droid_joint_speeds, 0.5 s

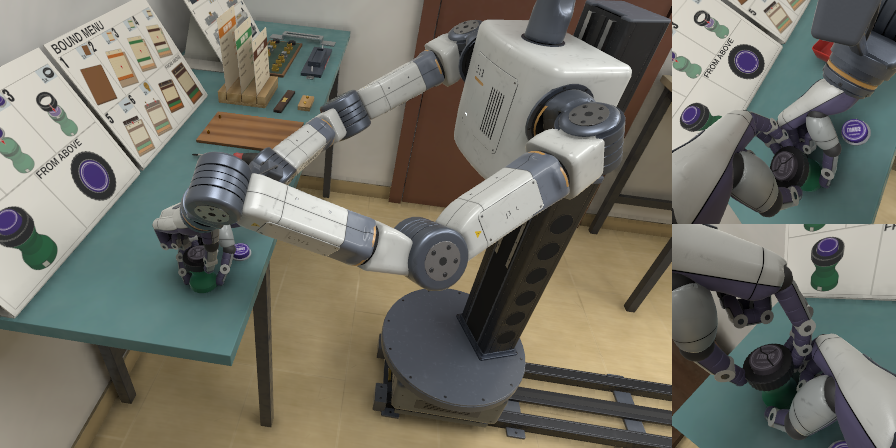R joints 64 -6 -66 56 27 -42 93, 710 206 14, 15 73 -67, 98 -19 1, 24, tips 15 20 124, 14 73 125, 6 43 66, -10 40 58, -21 40 53. L joints 65 18 -20 56 57 -91 -44, 711 209 69, 0 0 -100, -55 83 0, 43, tips 12 -17 124, 25 -75 125, 7 -76 125, -9 -40 58, -21 -40 53. Torso joints 606. Base. Camera 649 791 599, -21 -75 -63, -97 22 7

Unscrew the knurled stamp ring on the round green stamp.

[0.01, 0.00, 0.00, -0.01, 0.02, -0.01, -0.02, 0.91, 0.000, 0.000, 0.000, 0.000, 0.000, 0.000, 0.000, 0.002, -0.005, -0.002, 0.003, -0.004, -0.001, 0.002, -0.002, -0.08, 0.02, 0.01, 0.17, -0.10, 0.06, 0.27, 0.71, 0.004, 0.000, -0.001, 0.000, 0.000, 0.000, 0.000, 0.000, 0.000, -0.002, -0.002, -0.001, -0.001, -0.001, -0.002, 0.000, 0.000, 0.000, 0.000]
